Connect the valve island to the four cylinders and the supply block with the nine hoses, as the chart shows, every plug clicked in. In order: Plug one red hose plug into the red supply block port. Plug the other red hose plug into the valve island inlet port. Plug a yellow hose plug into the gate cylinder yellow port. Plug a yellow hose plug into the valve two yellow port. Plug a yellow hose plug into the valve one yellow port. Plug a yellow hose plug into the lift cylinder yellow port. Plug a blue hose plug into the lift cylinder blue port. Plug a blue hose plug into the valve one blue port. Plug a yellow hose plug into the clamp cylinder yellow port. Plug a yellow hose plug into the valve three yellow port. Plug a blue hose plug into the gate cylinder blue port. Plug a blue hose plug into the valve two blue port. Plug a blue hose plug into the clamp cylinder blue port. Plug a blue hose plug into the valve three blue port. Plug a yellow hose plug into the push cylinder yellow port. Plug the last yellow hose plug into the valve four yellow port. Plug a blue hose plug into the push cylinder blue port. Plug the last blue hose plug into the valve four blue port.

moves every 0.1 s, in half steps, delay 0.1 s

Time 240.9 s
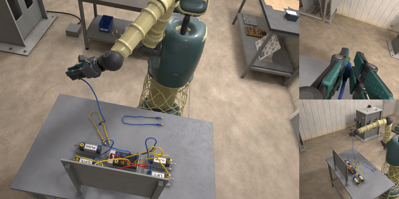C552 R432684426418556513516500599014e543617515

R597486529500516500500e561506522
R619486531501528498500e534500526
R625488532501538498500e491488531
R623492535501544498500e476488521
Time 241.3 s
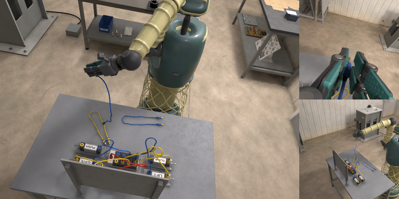C552 R457681433421555527533501594014e551616522

R624502538501546498500e484494505
R622522534503544499500e488500492
R591564524503534499500e486504475
R554604509500522496500e493512456
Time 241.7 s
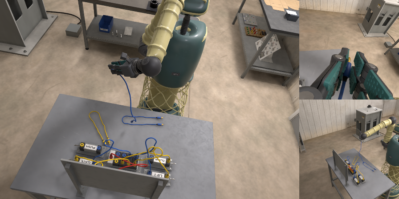C552 R479684439431555547557501582014e550616523

R531624491495510488500e488512453
R531624473486502479500e472508461
R544612453475496465500
R557600437465492453500
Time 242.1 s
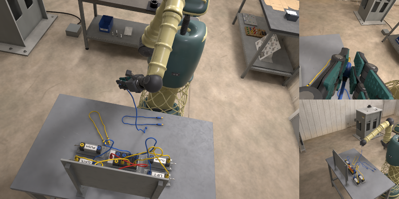C552 R489713434442568545561499579014e544618512

R560596430461490449500
R562596426462490447500
R562596426464490448500
R558598429465490449500
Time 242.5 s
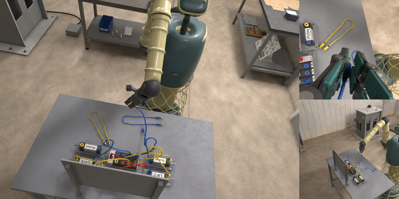C552 R500732420466591523556500583014e529617510

R557600430467490450500
R557600432467490450500
R557600432470492449500
R557600432472492450500
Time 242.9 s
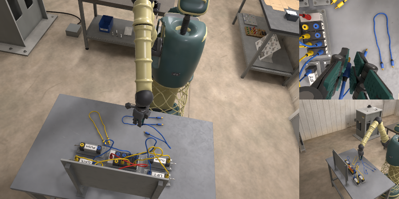C552 R513755405500600500549500587014e505622501

R554598429471490452500
R553594430472492453500
R548580437477492457500
R540566444480494463500
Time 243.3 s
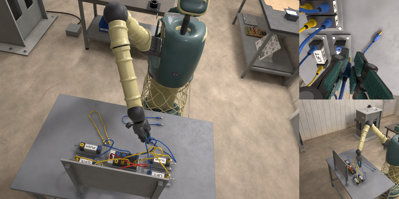C552 R526778389537591483543500590014e468647482

R528544454485494472500
R520524465489496481500
R512510481494498490500
R506502492496498496500
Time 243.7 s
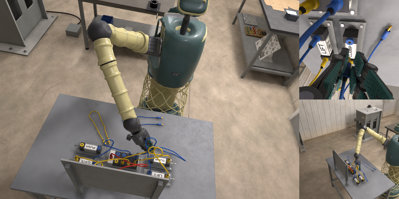C552 R531785381550584478540500592014e456661476

hold
R501498498
hold
hold
